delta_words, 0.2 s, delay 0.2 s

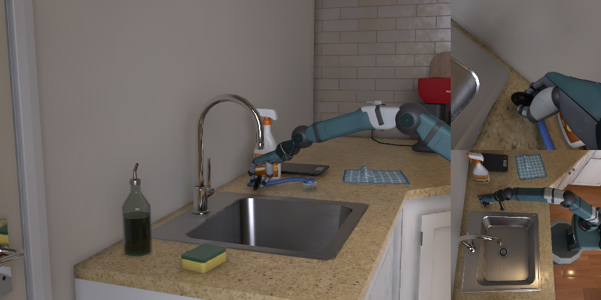R 110 448 1952, -19 97 12, -83 -23 51, 7, tips 16 39 122, 21 60 124, 4 63 124. Camera 1387, 0 16 99, 100 1 0

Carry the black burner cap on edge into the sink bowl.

R up 3 near 1 tipaway 1 tipleft 2 close 7t501512496i499489496m500494499
